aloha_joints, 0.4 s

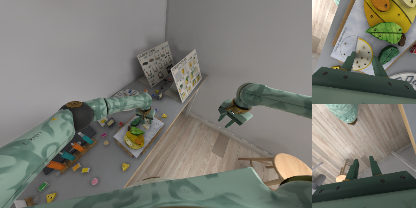R joints 48 82 -64 120 102 -92 135, 334 -399 192, 0 -1 -100, 93 36 -1, 32. L joints 71 0 -105 55 101 -78 58, 478 1 60, -1 1 -100, 43 90 1, 49. Torso joints 435. Base. Head -8 50. Camera 113 -12 668, 64 -9 -77, -14 -99 0
[1.242, -0.003, -1.835, 0.965, 1.769, -1.367, 1.007, 0.45, 0.834, 1.430, -1.118, 2.093, 1.782, -1.603, 2.350, 0.29, 0.435, 0.000, 0.000, 0.000, -0.141, 0.874]

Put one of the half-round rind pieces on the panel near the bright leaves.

[1.213, -0.029, -1.834, 0.910, 1.748, -1.343, 0.978, 0.34, 0.834, 1.431, -1.118, 2.093, 1.782, -1.601, 2.348, 0.29, 0.435, 0.000, 0.000, 0.000, -0.141, 0.874]
